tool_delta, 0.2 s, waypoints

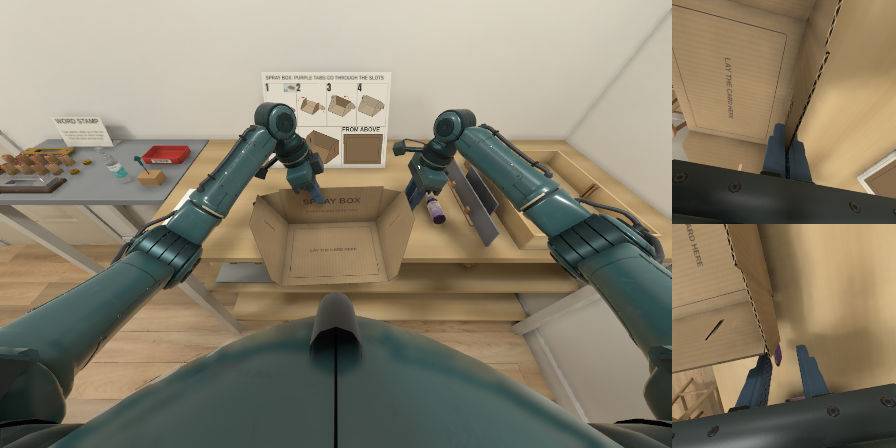R 195 414 443, -21 98 -2, -4 1 100, 30. L -43 385 429, 34 94 3, -4 -2 100, 1. Base. Head 0 49. Camera 1266, 0 75 66, 100 0 0

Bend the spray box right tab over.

R500502500499500498470 L500500500500500500499 B500500500 E500499
